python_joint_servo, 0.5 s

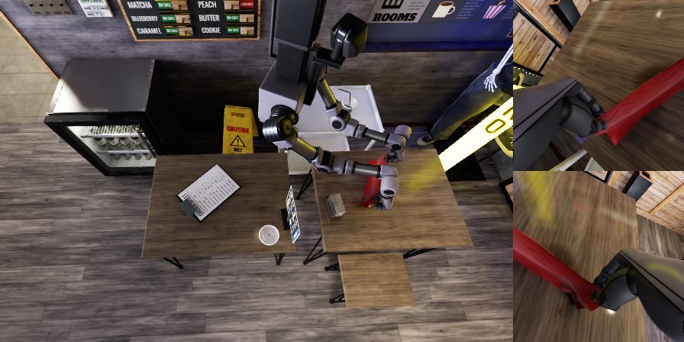R joints 41 -14 61 -10 -88 5, 614 -139 855, -38 2 -92, 92 5 -38, 0, tips 14 37 124, 21 50 126, 5 52 126, -11 47 122, -28 48 110. L joints 41 -14 61 -11 -87 6, 615 136 854, -38 -2 -93, -93 3 38, 0, tips 14 -37 125, 21 -51 126, 5 -52 126, -11 -47 122, -28 -48 109. Torso joints 450. Base. Camera 215 -866 2200, -17 41 -90, 91 41 2
right.servo_j([0.710, -0.239, 1.065, -0.174, -1.531, 0.088])
right.gripper.move(0.000)
right.move_thumb(0.014, 0.037, 0.124)
right.move_index(0.021, 0.050, 0.126)
right.move_middle(0.005, 0.052, 0.126)
right.move_ring(-0.011, 0.047, 0.122)
right.move_little(-0.028, 0.048, 0.110)
left.servo_j([0.708, -0.246, 1.061, -0.187, -1.520, 0.100])
left.gripper.move(0.000)
left.move_thumb(0.014, -0.037, 0.125)
left.move_index(0.021, -0.051, 0.126)
left.move_middle(0.005, -0.052, 0.126)
left.move_ring(-0.011, -0.047, 0.122)
left.move_little(-0.028, -0.048, 0.109)
torso.move(0.450)
base.move(0.000, 0.000, 0.000)

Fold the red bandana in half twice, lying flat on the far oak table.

right.servo_j([0.814, -0.213, 0.700, -0.183, -1.175, 0.134])
right.move_thumb(0.018, 0.064, 0.112)
right.move_index(0.020, 0.033, 0.117)
right.move_middle(0.005, 0.043, 0.121)
right.move_ring(-0.010, 0.048, 0.122)
right.move_little(-0.029, 0.049, 0.110)
left.servo_j([0.822, -0.216, 0.680, -0.189, -1.167, 0.150])
left.move_thumb(0.018, -0.068, 0.111)
left.move_index(0.020, -0.034, 0.118)
left.move_middle(0.005, -0.044, 0.122)
left.move_little(-0.029, -0.048, 0.109)
